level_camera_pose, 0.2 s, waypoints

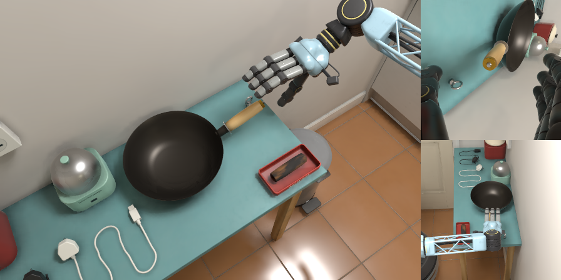R 112 750 576, -73 58 -36, -51 -82 -27, 152, tips 0 -89 176, 30 87 178, 0 87 178, -30 87 178. Base. Camera 894, -6 86 50, 100 7 0
R528688394427558464449418473152t500500500i500500500m500500500r500500500 B500500500

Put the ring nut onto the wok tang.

R526681397435568467441427466135t500510500i500489500m500490500r500489500
